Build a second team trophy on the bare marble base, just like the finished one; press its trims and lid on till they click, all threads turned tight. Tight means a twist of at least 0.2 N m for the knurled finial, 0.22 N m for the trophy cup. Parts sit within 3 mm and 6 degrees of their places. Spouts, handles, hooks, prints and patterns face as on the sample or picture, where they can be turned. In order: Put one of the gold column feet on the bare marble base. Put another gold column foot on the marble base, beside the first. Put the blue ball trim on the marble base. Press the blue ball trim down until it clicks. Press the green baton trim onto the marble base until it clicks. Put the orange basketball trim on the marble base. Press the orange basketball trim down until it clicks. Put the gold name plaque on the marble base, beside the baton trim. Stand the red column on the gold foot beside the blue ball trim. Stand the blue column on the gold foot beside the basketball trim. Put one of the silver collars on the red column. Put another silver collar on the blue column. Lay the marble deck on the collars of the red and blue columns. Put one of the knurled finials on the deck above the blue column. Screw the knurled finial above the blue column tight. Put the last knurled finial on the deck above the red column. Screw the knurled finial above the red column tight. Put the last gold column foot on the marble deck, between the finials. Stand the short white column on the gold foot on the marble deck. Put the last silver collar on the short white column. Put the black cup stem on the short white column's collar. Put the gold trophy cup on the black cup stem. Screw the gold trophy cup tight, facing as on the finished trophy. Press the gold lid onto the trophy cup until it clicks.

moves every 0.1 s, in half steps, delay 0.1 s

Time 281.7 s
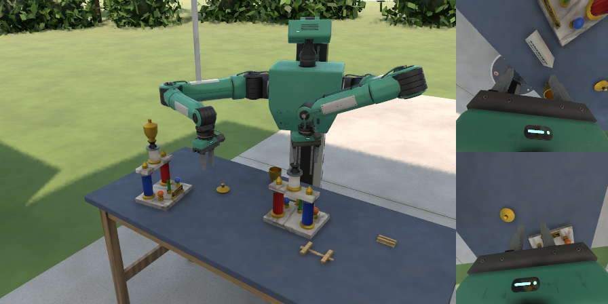C525 R470679602500600500441500420034e428624684 L571680613501600499401501490077e651590582

hold
hold
hold
hold
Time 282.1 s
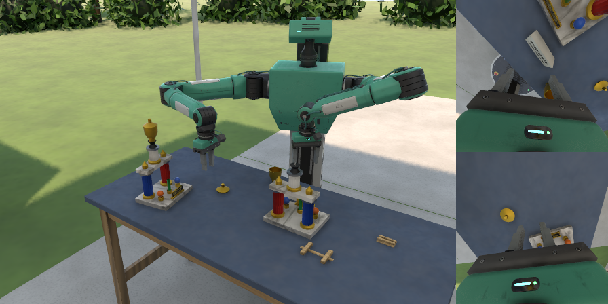C525 R471679602500600500441500420034e428624684 L571680613501600499401501490077e650590581

hold
hold
L490502514500502500500
L475506529500504500500
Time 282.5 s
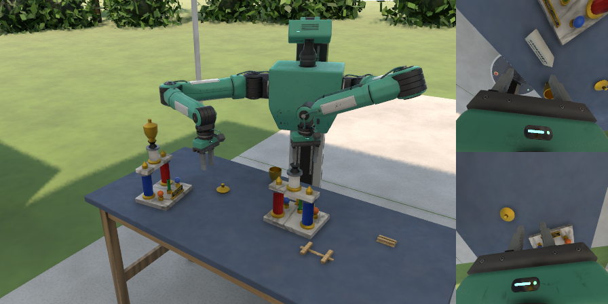C525 R471679602500600500441500420034e428624684 L570681614501600499400501490077e649590581

L455510545500508500500
L442512558500510502500
L435518565500512502500e399510504
L435522567500512502500
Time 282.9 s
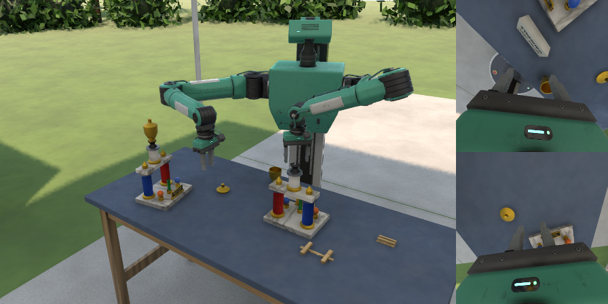C525 R471679602500600500441500420034e428624684 L560683623500600499400500496077e631592581

L437524567500510500500
L442528562500510500500
L456534547500508502500
L473540529500506502500
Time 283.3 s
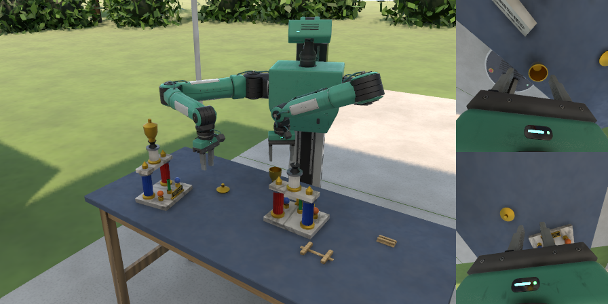C525 R471679602500600500441500420034e428624684 L546690638501600499400501504077e611597585

L488540514
L499532504e484516503
L502516502e494506501
L502504502
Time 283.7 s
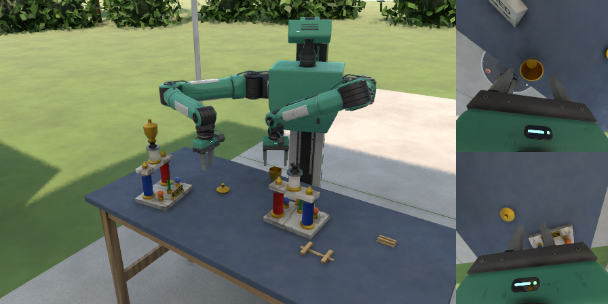C525 R471679602500600500441500420034e428624684 L544697639500600499400501506077e606601585

hold
hold
hold
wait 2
L502512502
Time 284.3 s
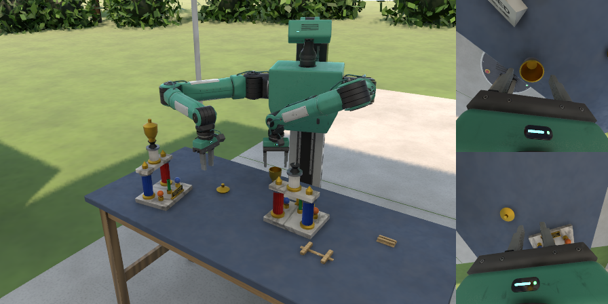C525 R471679602500600500441500420034e428624684 L544698639500600499400500506077e606601585

L504526499
L504532499
L502532500
L502526502
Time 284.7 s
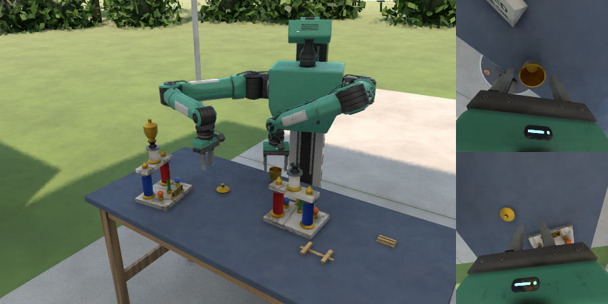C525 R471679602500600500441500420034e428624684 L544704639500600499400500506077e605605585

L502516502
L502506502
hold
hold
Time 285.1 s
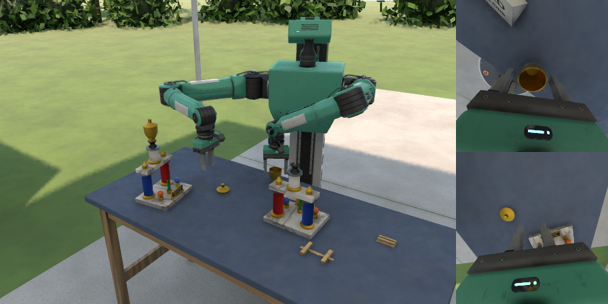C525 R471679602500600500441500420034e428624684 L544706639500600499400500506077e604607585

L500500500500500500460
L502500500500500500460
L502498502500500500460
L502498502500500500460
L502498502500500500490
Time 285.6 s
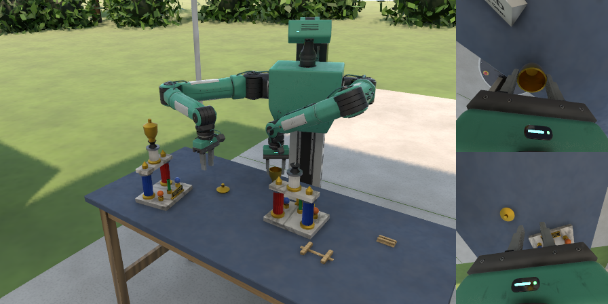C525 R471679602500600500441500420034e428624684 L544706639501600499400501506056e604607585

L502498502500500500490
L502498502500500500490
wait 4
R511508514 L502480502
R520522531500498500500 L502456502
R532536551500496500500 L502434498498498502500e519458503
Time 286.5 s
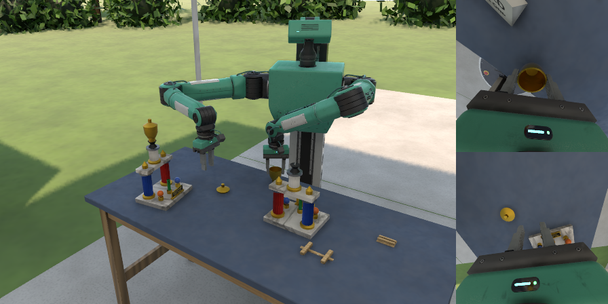C525 R472680604500600500441500420034e428625686 L544704639501600499400501506056e605604585

R540546562500496502500 L503418493e529446503
R545556569500496502500 L505404485500494500500e541444501
R545562565500494500500 L505396475502492500500e553446498
R536566552 L506396464500488500500
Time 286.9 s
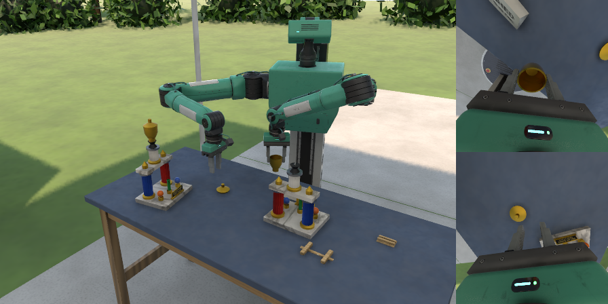C525 R480691617499600500443500418034e427629692 L545685637500600499400500502056e614592585

R525564538500498500500 L506398458500486500500
R514552522 L506400454500484500500
R505536507 L507402452500482500500
R502518502 L506406446500480500500
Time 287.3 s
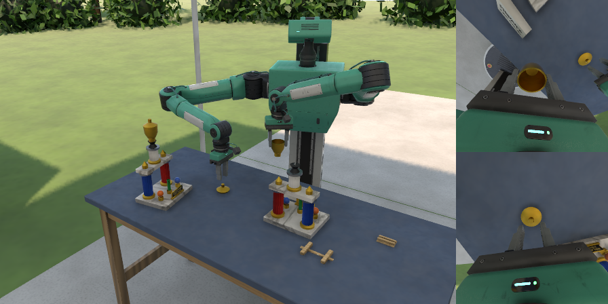C525 R485704624499600500445500417034e427633693 L546663627499600499400499492056e626582586

L507408440500478500500e545464512
L510418431500476500500
L512424421500472500500
L512438410500470498500
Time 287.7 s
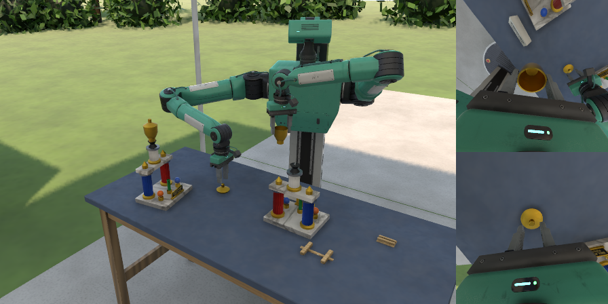C525 R485706624499600500445500417034e427634693 L547644614500600500403500475056e637576588

L512450402498466498500
L512464398498464500500e525496502
L514474398498464500500e518498501
L515482394498464500500e511506496
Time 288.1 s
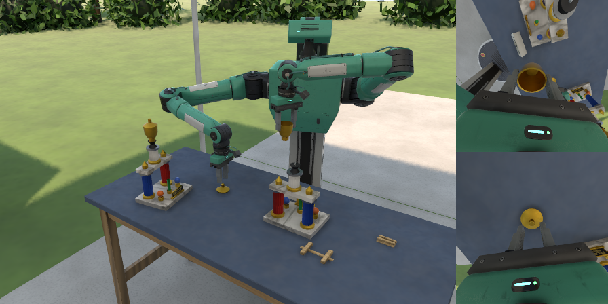C525 R485706624499600500445500417034e427634693 L549634590500600500415500448056e643575588

L515488392498462500500e503510493
L513492394500462500500e497512494
L512494398498464500500e491514494
L510504421498472500500e488516492
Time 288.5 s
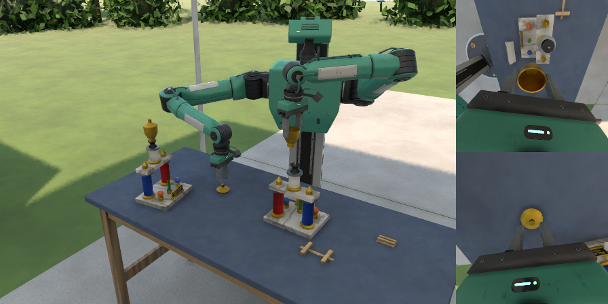C525 R485706624499600500445500417034e427634693 L552632569500600500430500429056e643577587

L508518446498482500500e488516492
L505530473498490500500
L502532491
L502520500
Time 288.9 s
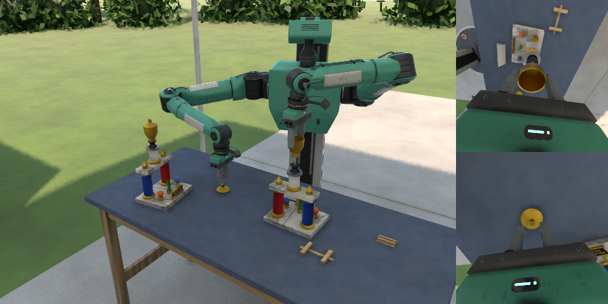C525 R485706624499600500445500417034e427634693 L552637558500600499440500420056e642580585

hold
hold
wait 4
R500500500
hold
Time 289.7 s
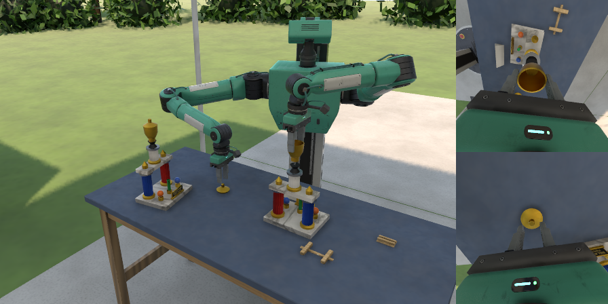C525 R485706624499600500445500417034e427634693 L552638558500600499439499420056e642581585

R502498502
hold
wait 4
L504502501
L505506503
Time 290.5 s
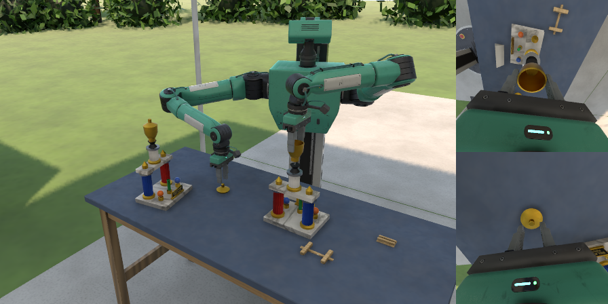C525 R485706624499600500445500417034e427634693 L552639558500600499439499420056e642581585

L505508503
L504508501
L502508502
L502510502
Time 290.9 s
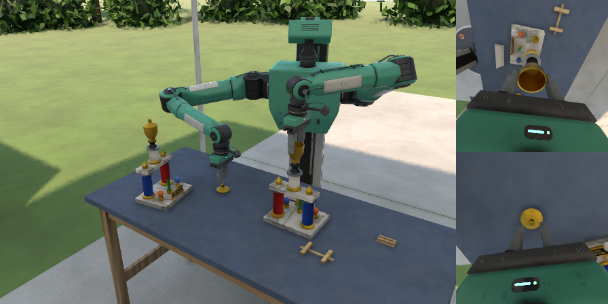C525 R485706624499600500445500417034e427634693 L553641558500600499439499420056e642582584

L502508502
hold
L503498504
hold
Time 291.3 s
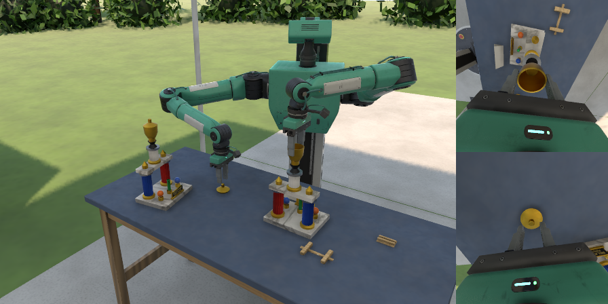C525 R485706624499600500445500417034e427634693 L553642558500600499440499420056e642583584

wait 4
L503498504500528500508
L503498504500560500500
L503498504500584500500
L503498504500596500500e498522490
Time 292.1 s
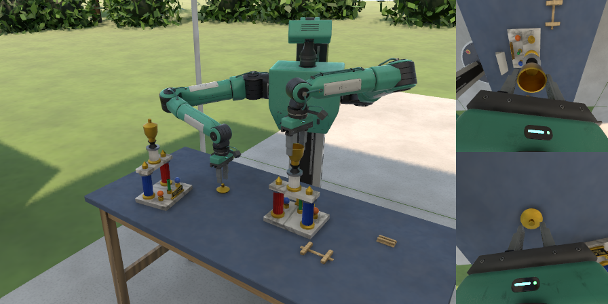C525 R485706624499600500445500417034e427634693 L552642558500600499414500448056e643586583

L503498504500602500500
L503498504500604500500e499522492
L503498504500604500500
L503498504500604500500
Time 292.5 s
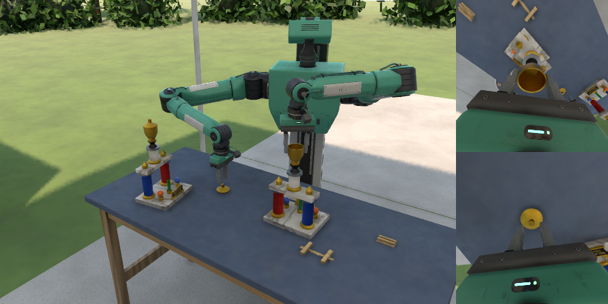C525 R485706624499600500445500417034e427634693 L552642558500600499402500522056e643590581

L505498503500604500500e497520492
L505498503500604498500
L505498503500604498500
L505498503500606500500e499518494
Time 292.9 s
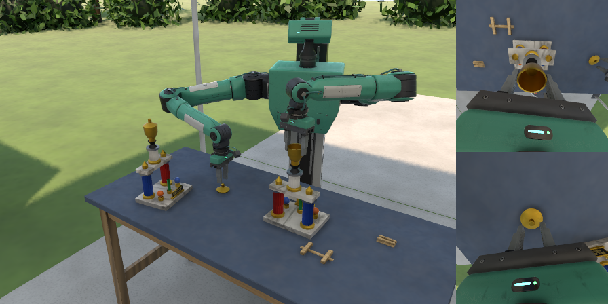C525 R484706624500600500445500417034e427634694 L552642558500600500445500583056e643594580

L505498503500604500500
L505498503500604500500
L505496503500606500500e495516495
L505496503498604500500
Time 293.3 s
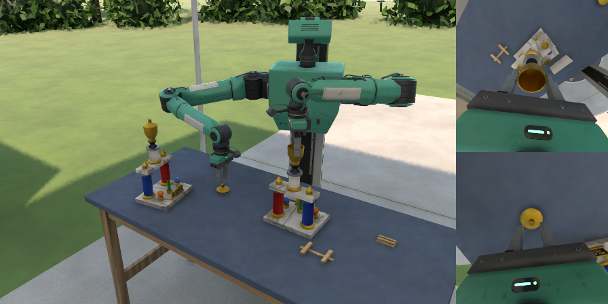C525 R484706624499600500445500417034e427634693 L552642558500600500519500598056e643597579

L504496501498602500500
L504496501498604500500e495514497
L504496501498604500500
L504496501498602500500
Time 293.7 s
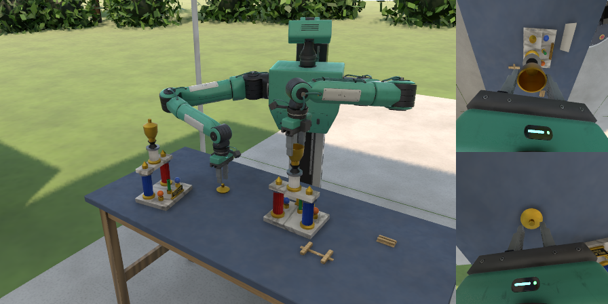C525 R485706624500600500445500417034e427634693 L552642558500600500582500557056e643600578

L504496501498602500500e497512496
L504496501500598500500
L504496501500580500500
L502496502500552500510
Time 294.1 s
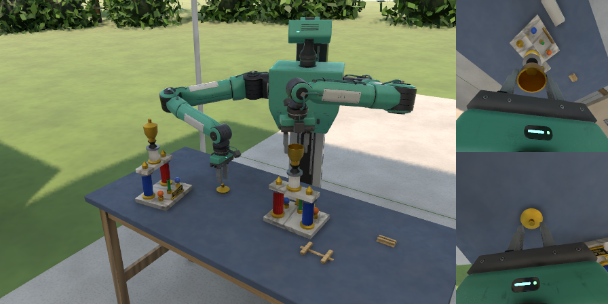C525 R485706624499600500445500417034e427634693 L552642558500600499600500492056e643603577

L502496502500498500507e500496502
L502498502500448500500e498492502
L502498502500412500500
L502500502500396502500e498490502
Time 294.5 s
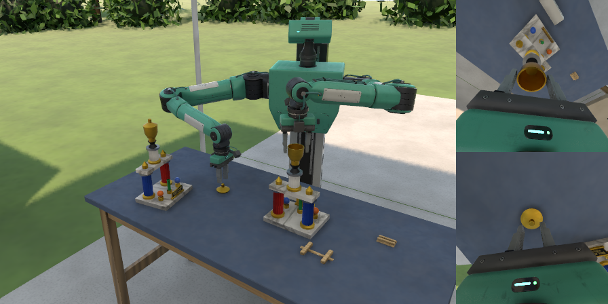C525 R485706624499600500445500417034e427634693 L553642558500600499598500519063e643602578

L502500502500388502500
L504498501500388500500e501486504
L502498502500390500500
L502498502500388500500e499486504
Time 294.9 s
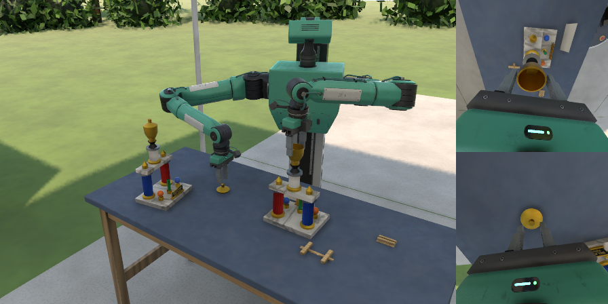C525 R485706624499600500445500417034e427634693 L553642558500600499552501586063e643599578

L502498502500388500500
L502496502500388502500e497484505
L502498502500388502500
L504498501500388500500e497484505
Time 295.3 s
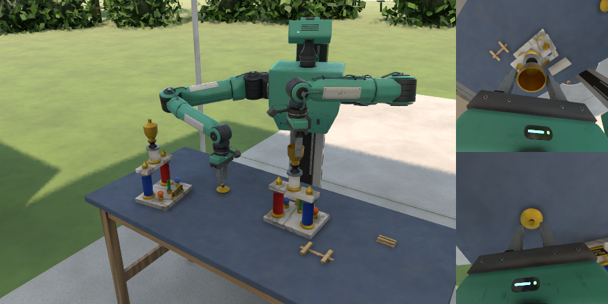C525 R485706624499600500445500417034e427634693 L553642558500600499462501592063e643595579

L502498502502388500500
L502498502500388502500e497484505
L502498502500388502500
L504498501500388502500e497480507
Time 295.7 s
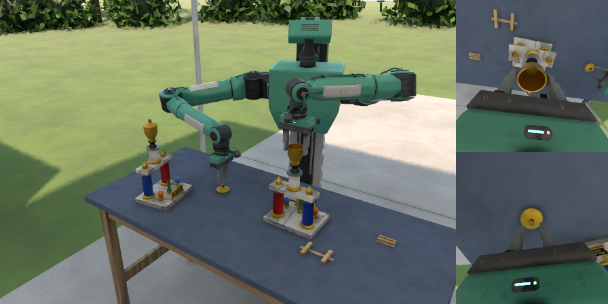C525 R485706624499600500445500417034e427634693 L552642559500600500406500534063e643591581

L504500501500388500500
L502498502500388500500e494476509
L502498502500388502500
L502496502500394502500
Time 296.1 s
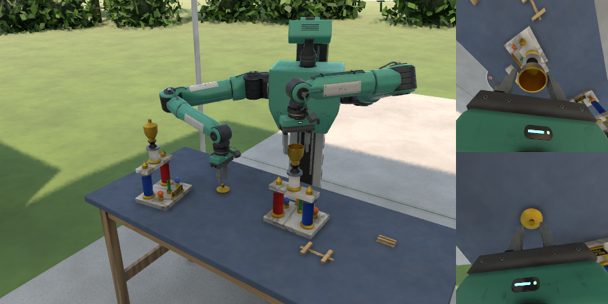C525 R485706624499600500445500417034e427634693 L552642558500600499408500462063e643586583

L504498501500414500500e493486505
L502498502500440500500
L502498502500468500500
hold
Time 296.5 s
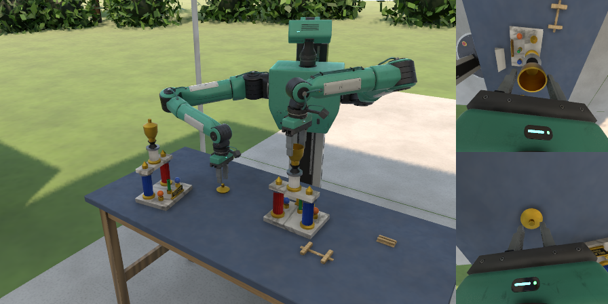C525 R485706624499600500445500417034e427634693 L553642558500600500436500423063e642584584

hold
L502498502
L502498502500506502491
L502498502500530500500
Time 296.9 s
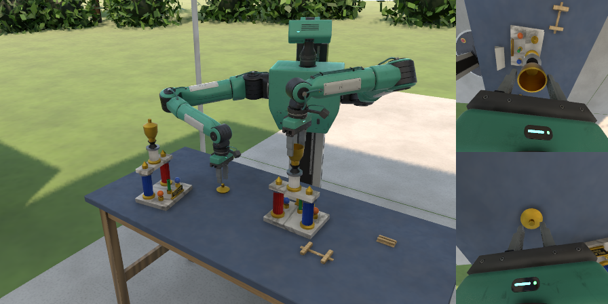C525 R485706624499600500445500417034e427634693 L552642558500600500435500424057e643584584

L503498504500556500500e497512494
L503498504500580500500
L503498504500594500500
L503498504500600500500e499522492
